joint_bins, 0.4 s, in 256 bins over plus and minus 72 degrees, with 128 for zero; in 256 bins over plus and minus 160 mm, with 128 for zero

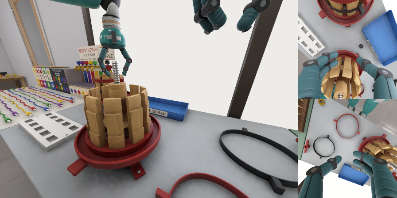R joints 117 37 -72 91 112 -97 -35, 397 17 314, 0 0 -100, -46 89 0, 27, tips 0 -23 145, 12 22 146, -12 21 146. L joints 94 76 -75 87 -79 92 -7, 501 347 220, 0 1 -100, 77 -63 -1, 44, tips 0 31 145, 12 -30 147, -12 -31 146. Torso joints 478. Base. Head 27 20. Camera 191 42 254, 84 43 -34, 45 -89 0

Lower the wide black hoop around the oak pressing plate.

128 128 128 128 128 128 128 56 128 128 128 128 128 128 128 128 128 128 128 128 128 128 128 128 90 128 128 128 128 128 128 128 128 128 128 134 120 123 128 128
